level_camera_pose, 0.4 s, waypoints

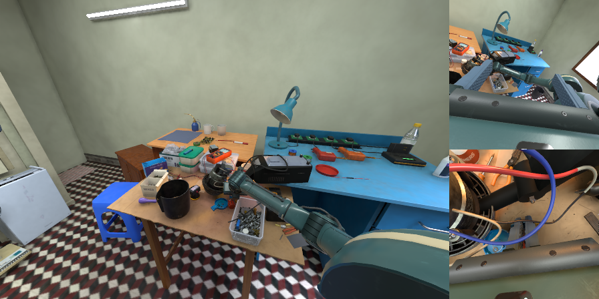R 52 533 602, 0 83 55, 100 2 -3, 6. L -238 31 121, 77 8 63, 63 -22 -74, 110. Camera 576, 0 42 91, 100 0 0
R513633401500583555600502497006 L441508280577508563563478426110

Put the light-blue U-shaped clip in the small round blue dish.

R507629395497575567600505499007
